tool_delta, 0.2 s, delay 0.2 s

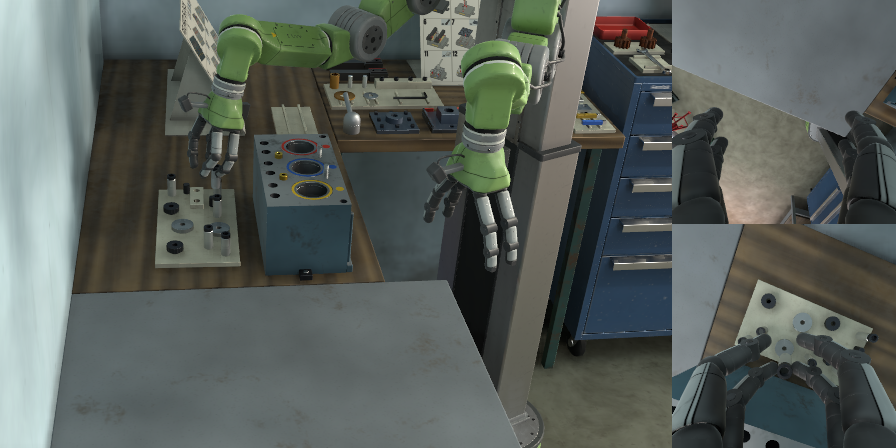R -193 857 1637, -22 97 -13, -52 -1 85, 26, tips 18 -21 146, 18 21 146, -18 15 147, -18 -14 147. L 240 726 1215, 0 100 0, -52 0 85, 126, tips 18 74 147, 18 -74 147, -18 -74 147, -18 74 147. Base. Camera 1017, 3 51 86, 100 -6 0

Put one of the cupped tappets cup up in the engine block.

R488413444500499500499t500500500i500500500m500491497r500508497 L500500500 B500500500
